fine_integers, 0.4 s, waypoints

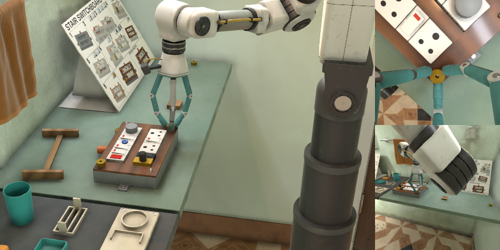R 412 -189 54, 3 8 -100, 28 -96 -7, 18, tips 0 -16 199, 14 6 199, -12 8 199. Base. Camera 88 1057 779, 19 -85 -49, -98 -21 -1
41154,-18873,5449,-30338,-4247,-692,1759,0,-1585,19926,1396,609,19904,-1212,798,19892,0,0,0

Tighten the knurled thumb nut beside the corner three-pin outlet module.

41171,-18838,5815,-28731,-12298,-218,2297,0,-1871,19911,1635,889,19921,-1532,947,19922,-1,-5,-3
